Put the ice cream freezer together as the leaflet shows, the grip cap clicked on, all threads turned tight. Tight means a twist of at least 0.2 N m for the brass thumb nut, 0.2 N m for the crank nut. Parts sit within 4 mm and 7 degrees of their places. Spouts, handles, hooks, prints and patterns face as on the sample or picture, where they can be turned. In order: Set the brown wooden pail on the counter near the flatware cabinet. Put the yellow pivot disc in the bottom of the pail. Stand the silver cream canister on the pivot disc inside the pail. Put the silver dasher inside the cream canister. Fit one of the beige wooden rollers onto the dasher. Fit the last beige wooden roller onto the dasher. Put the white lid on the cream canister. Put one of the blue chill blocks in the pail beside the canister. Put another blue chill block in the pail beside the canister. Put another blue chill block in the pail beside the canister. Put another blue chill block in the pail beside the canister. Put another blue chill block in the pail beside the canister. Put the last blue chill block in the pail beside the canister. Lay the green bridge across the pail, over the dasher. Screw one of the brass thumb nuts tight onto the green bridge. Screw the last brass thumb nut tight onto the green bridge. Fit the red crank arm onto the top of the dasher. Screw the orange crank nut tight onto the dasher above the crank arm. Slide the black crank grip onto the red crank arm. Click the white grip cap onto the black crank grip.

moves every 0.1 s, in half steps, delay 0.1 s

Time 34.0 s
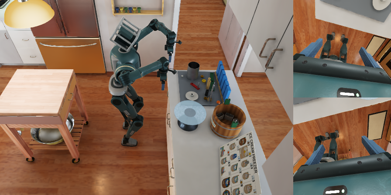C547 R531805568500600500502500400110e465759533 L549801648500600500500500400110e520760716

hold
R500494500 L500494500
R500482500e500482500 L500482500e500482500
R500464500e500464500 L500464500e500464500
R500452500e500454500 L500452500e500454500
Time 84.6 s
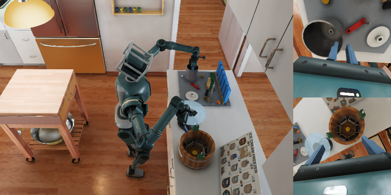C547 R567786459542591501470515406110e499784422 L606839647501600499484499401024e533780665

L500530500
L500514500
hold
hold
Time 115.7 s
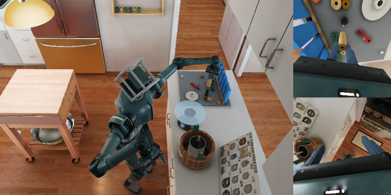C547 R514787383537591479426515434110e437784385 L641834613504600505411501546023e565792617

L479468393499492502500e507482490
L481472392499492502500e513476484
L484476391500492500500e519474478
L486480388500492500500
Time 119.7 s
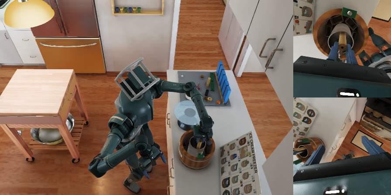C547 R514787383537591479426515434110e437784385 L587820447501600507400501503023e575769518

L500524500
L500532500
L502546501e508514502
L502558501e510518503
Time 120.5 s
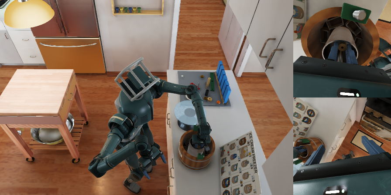C547 R514787383537591479426515434110e437784385 L588839447500600506400500503023e579777519

L500512500
hold
hold
hold
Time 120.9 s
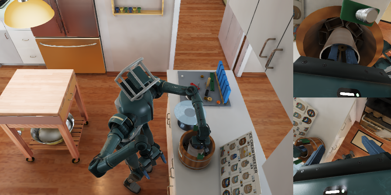C547 R514786383537591479426515434110e437784385 L588842447500600506400500503023e580779519

L500502500500500500510
L500502500500500500506
hold
hold
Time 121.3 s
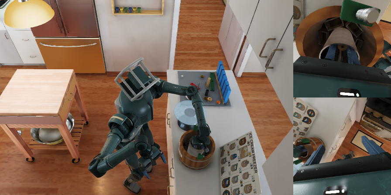C547 R514787383537591479426515434110e437784385 L588843447500600506400500503032e580779519

hold
hold
L500482500
L500460500
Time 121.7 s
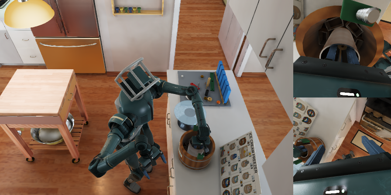C547 R514787383537591479426515434110e437784385 L588842447500600506400500503029e580779519

L500428500
L500406500e482456499
L503390504e478448502
L508390514500498500500e482452508
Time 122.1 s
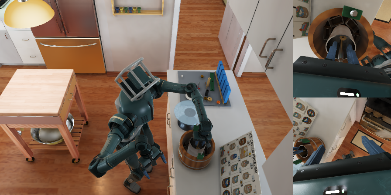C547 R514787383537591479426515434110e437784385 L588826447500600505400500503029e578773519

L520404538e495458529
L535424562500496500500e509464550
L545460584502496501500e524478572
L551494594502496501500e533492586
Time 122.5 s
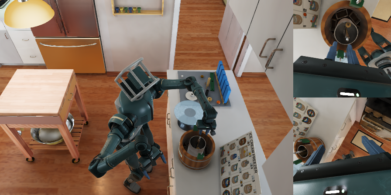C547 R514787383537591479426515434110e437784385 L593807457500600505400500501029e576763525

L552520597502496501500e534504592
L551530598500494500500e532512592
L550534596e525518589
L550536596502496501500e519520583
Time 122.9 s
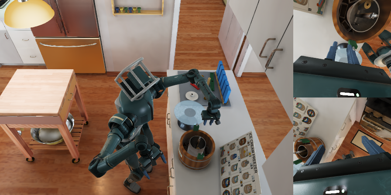C547 R514787383537591479426515434110e437784385 L604811478500600505400500497029e583763545

L552536597502494501500e513520580
L550536596e508522577
L550534596501496498500e505524575
L550534596501494498500e500524571
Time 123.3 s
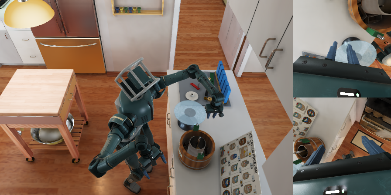C547 R514787383537591479426515434110e437784385 L615819498499600506400500494029e586768563

L552536597502494501500e499526565
L550536596502496501500e497526560
L550536596500496500500e493526558
L551538594500496500500e490526552
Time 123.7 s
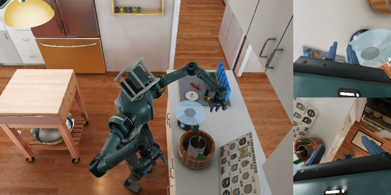C547 R514786383537591479426515434110e437784385 L626826519499600506400500491029e586773577

L550538593503496499500
L550540593503494499500
L548542592
L544542583500496500500
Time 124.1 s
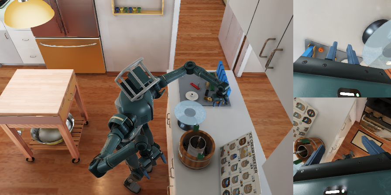C547 R514787383537591479426515434110e437784385 L637835539499600507401500487029e584779587

L533538561
L519530536
L508516514501498498500
L503506504
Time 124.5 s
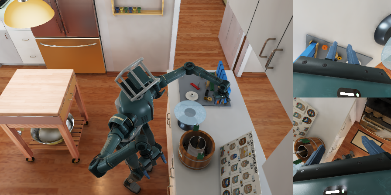C547 R514786383537591479426515434110e437784385 L644842550499600506401500486029e584784592

L500500500
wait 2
B498504503
B495511509
L501500503 B491519516
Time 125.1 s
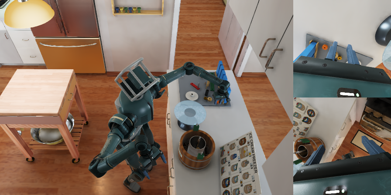C547 R515787383537591480427515434110e437784386 L644843551499600507401500484029e584785593

Le499492497 B487525521
B485529525
B484532527
B484532528
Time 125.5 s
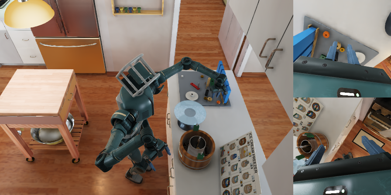C547 R523787397538591482431515429110e445784395 L642843572499600507402500479029e579784609

B484531527
B486527524
B489522519
B492515513
